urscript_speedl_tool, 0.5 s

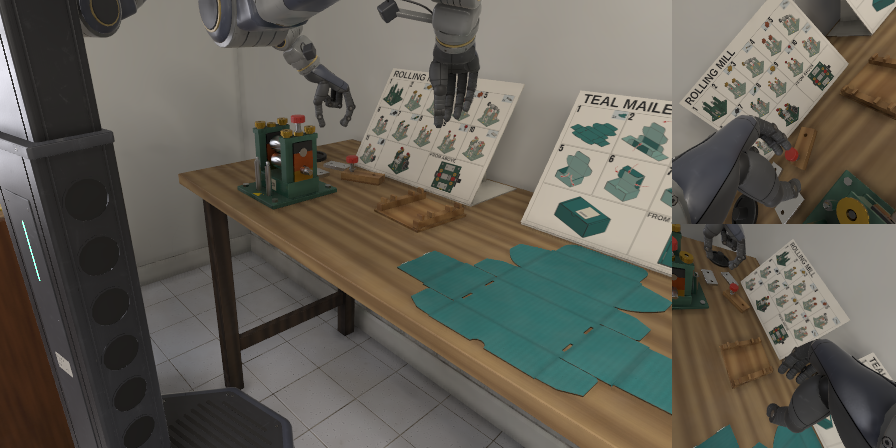R 184 164 832, 0 100 0, 27 0 96, 44, tips 15 17 124, 22 76 126, 4 76 126, -13 76 121, -27 78 109. L -6 244 1164, -1 100 0, -94 -1 -35, 41, tips 15 -19 125, 23 -74 126, 7 -75 125, -10 -41 65, -22 -40 59. Base. Camera 411, 0 41 91, 100 0 0

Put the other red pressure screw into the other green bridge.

speedl(in_tool([0.000, 0.000, 0.000, 0.00, 0.00, 0.00]), a=5) # right
rq_move(139) # right
set_thumb([0.000, 0.000, 0.000]) # right
set_index([0.000, 0.000, 0.000]) # right
set_middle([0.000, 0.000, 0.000]) # right
set_ring([0.000, 0.000, 0.000]) # right
set_little([0.000, 0.000, 0.000]) # right
speedl(in_tool([-0.031, -0.064, 0.054, 0.00, 0.00, -1.29]), a=5) # left
rq_move(146) # left
set_thumb([0.000, 0.000, 0.000]) # left
set_index([0.000, 0.000, 0.000]) # left
set_middle([0.000, 0.000, 0.000]) # left
set_ring([0.000, 0.000, 0.000]) # left
set_little([0.000, 0.000, 0.000]) # left
set_base([0.000, 0.000, 0.000])
